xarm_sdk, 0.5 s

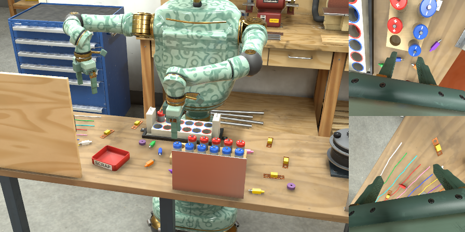R 348 -411 178, 0 0 -100, 62 78 0, 110. L 539 7 119, -1 -1 -100, 100 0 -1, 43. Base. Camera 1828 294 917, -85 -19 -49, -21 98 -1
right.set_servo_cartesian([348.5, -410.9, 177.7, 180.0, -0.2, 141.7])
right.set_gripper_position(850)
left.set_servo_cartesian([539.2, 7.3, 118.9, -179.4, 0.4, 89.8])
left.set_gripper_position(334)
base.move(0.0, 0.0, 0.0)

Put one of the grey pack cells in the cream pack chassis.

right.set_servo_cartesian([348.3, -411.1, 177.6, 180.0, -0.2, 141.7])
left.set_servo_cartesian([557.3, 16.3, 113.0, -180.0, 0.3, 89.8])
